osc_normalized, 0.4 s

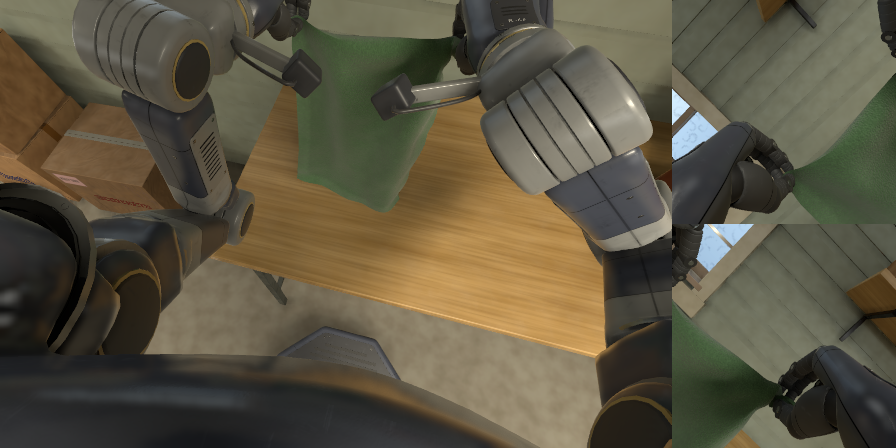R 474 -46 1246, 60 0 -80, 78 20 59, 2, tips 16 44 122, 21 62 127, 4 60 126, -12 52 122, -27 54 109. L 477 167 1246, 60 0 -80, -79 15 -59, 0, tips 16 -46 122, 19 -61 126, 4 -55 124, -13 -51 121, -27 -54 109. Base. Head 14 64. Camera 94 16 1496, 42 11 -90, 25 -97 0

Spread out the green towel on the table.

[0.116, -0.159, 0.190, 0.013, -0.098, -0.008, 1.00, 0.000, 0.000, 0.000, 0.000, 0.000, 0.000, 0.000, 0.000, 0.000, 0.000, 0.000, 0.000, 0.000, -0.006, 0.000, 0.120, -0.169, 0.187, 0.003, -0.090, -0.013, 1.00, 0.000, 0.000, 0.000, 0.000, 0.000, 0.000, 0.000, 0.000, 0.000, 0.000, 0.000, 0.000, 0.000, 0.000, 0.000, 0.000, 0.000, 0.000, 0.000, 0.000]
